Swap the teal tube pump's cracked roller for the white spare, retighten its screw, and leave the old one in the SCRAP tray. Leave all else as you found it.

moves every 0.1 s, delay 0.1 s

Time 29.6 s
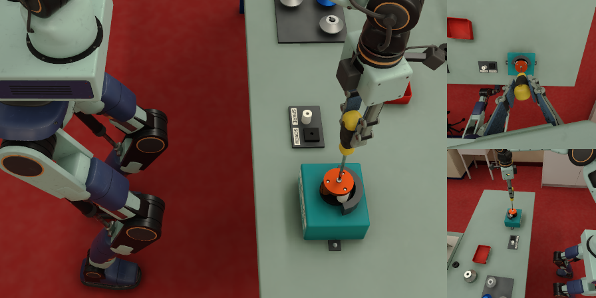C558 R554710393500600500530500405031e473630426

R500507500500496500500
R500505499500476500500
R500502498500453500500e497504488
R501502497501442500500
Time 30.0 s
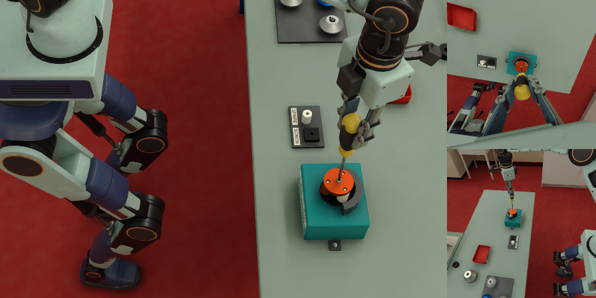C558 R554711393500600500562500421031e473631424

R502502497501441500500
R502502498500441500500
R503502499500439500500e498507487
R503502498500440500500
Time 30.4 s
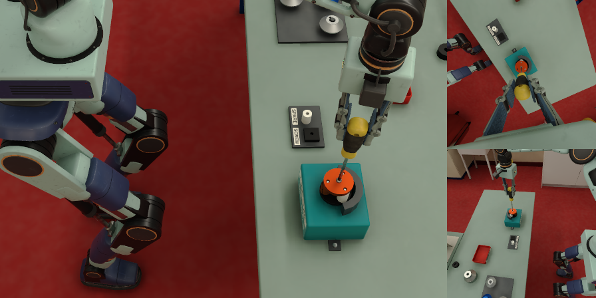C558 R555711392500600500600500499031e472633419

R503502498501441500500
R503502500500440500500
R503501501500439500500e498507489
R502501501500441500500
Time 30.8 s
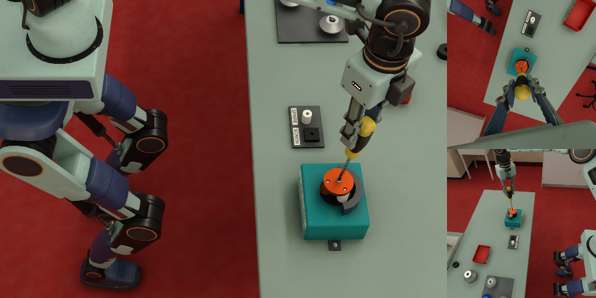C558 R556711392500600500572500570031e472636416

R502501500501440500500
R501501501501440500500
R501501502500439500500e496507489
R500501502500440499500
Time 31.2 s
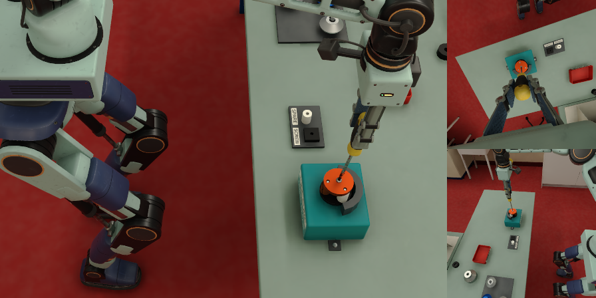C558 R557711394499600500479500598031e471639411

R500501501501440499500
R500501501500441500500
R499501502500441499500e495506490
R498501501500440499500
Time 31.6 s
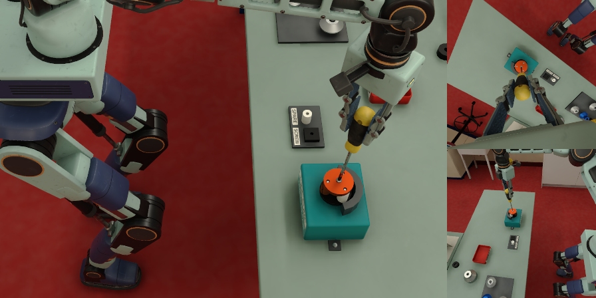C558 R556711394499600500416499555031e470641408

R498501500501441499500
R499501500500440499500e495508488
R499500500500445499500
R500497499500465499500
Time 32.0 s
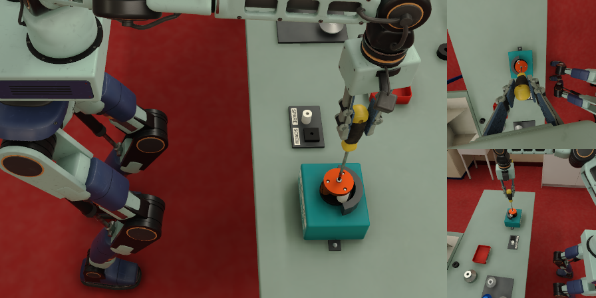C558 R555711395499600500408499461031e468645403

R501494499500491499500
R502494500500523499500
R501497500500547500500
R502499500499557500500e503493508
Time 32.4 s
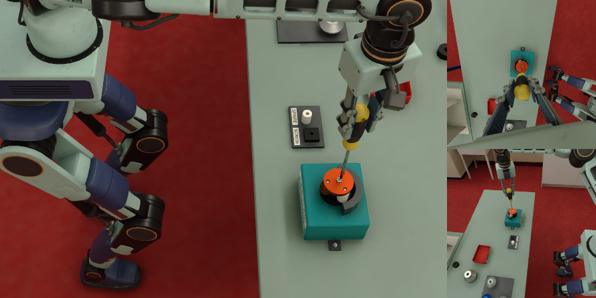C558 R555710394500600500403500475031e468644403

R503500500499559500500
R502500498499559500500
R502500498500558500500
R501500498500559499500e502494507
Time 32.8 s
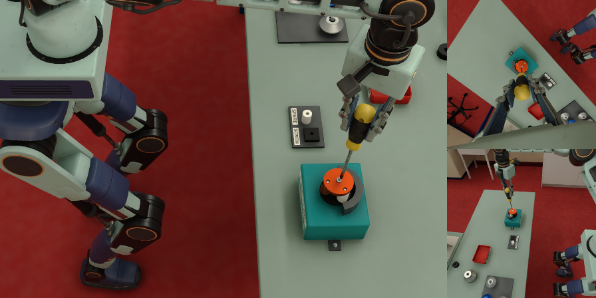C558 R556710394500600500419500559031e470641407

R501499497499559499500
R499500497499559500500
R500499498500559500500e503495508
R499500498500560500500
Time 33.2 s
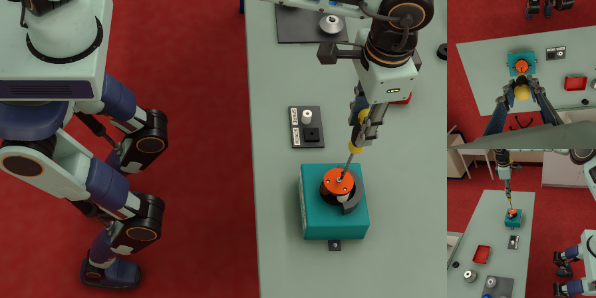C558 R557710393500600500507500600031e471638412

R498500497499559500500
R498499498499558500500e501494508
R498499499499558500500
R497500499500560500500
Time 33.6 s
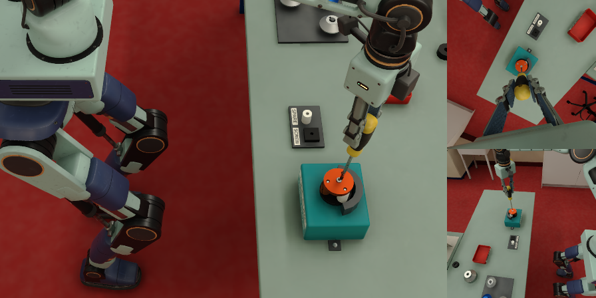C558 R556710392500600500575500566031e471636415

R497500500500559500500
R497500500499559500500e500494509
R497499501499559500500
R497500502499560500500
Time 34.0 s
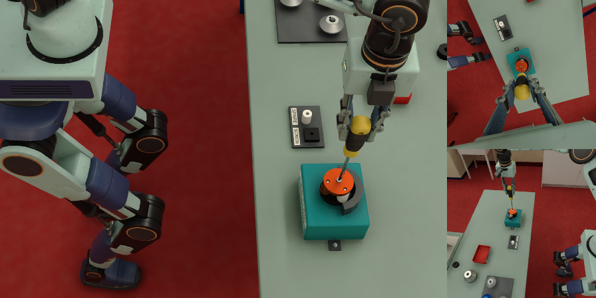C558 R555710392500600500596500472031e472632420

R498500502499559500500
R499500502499558500500e502495509
R499499502499555500500
R499499502500534500500
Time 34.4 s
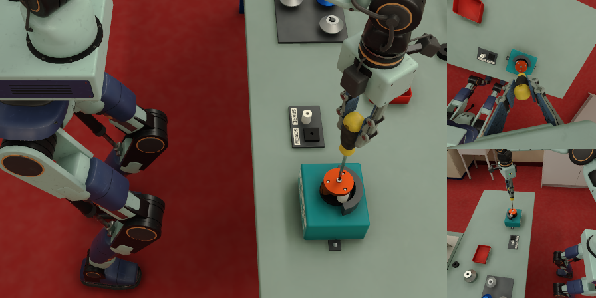C558 R554710393500600500540500408031e473630425

R500500501500511500500
hold
R500500500500500500500
R500500500
R500504500
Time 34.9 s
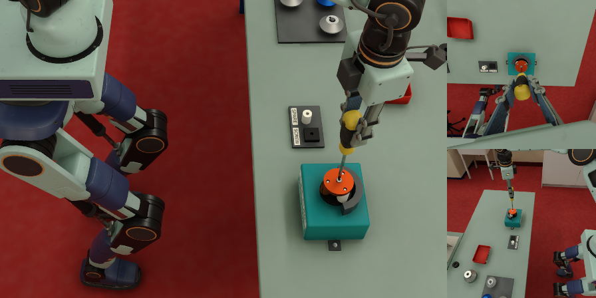C558 R554710393500600500530500405031e473630426

R500507499500496500500
R500505499500476500500
R500502498500453500500
R501502497500442500500e496506487
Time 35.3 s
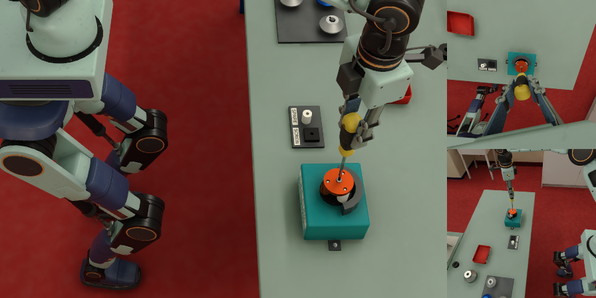C558 R554711393500600500553500415031e473630424

R502502496501440500500
R502502497501441500500
R502502498500441500500
R503502499500440500500
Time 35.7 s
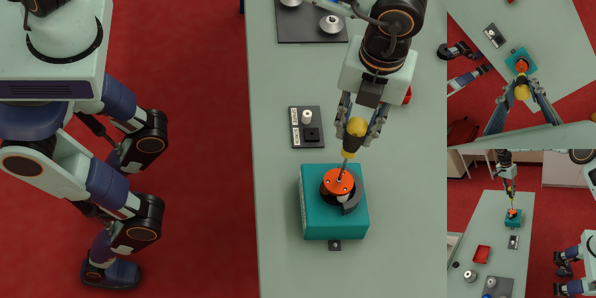C558 R555711392500600500597500477031e472633420

R503502499500441500500e498508487
R503502499500440500500
R502502500501441500500
R502501500501441500500
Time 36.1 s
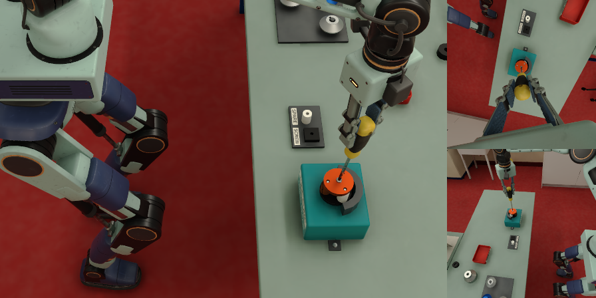C558 R556711392500600500571500570031e472637414

R502501501500440500500e497507489
R502501502500440500500
R501501501501441500500
R500501501501440499500
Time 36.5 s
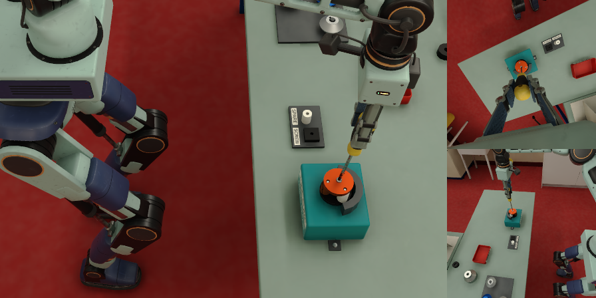C558 R557711393499600500490500599031e471640411

R499501501500441499500e494505489
R500501502500440499500
R500501501500441500500
R499501501500441499500
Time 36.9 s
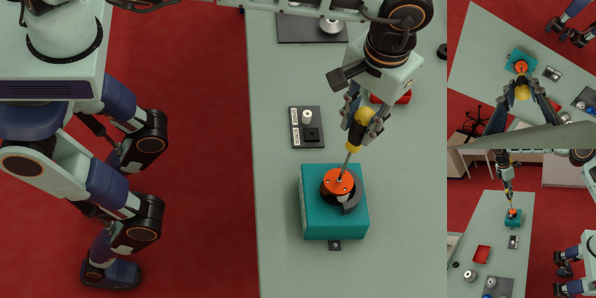C558 R556711394499600500416499554031e470642407

R498501500501442499500e494507488
R498501499501440499500
R498500499501444499500
R499497500500465499500
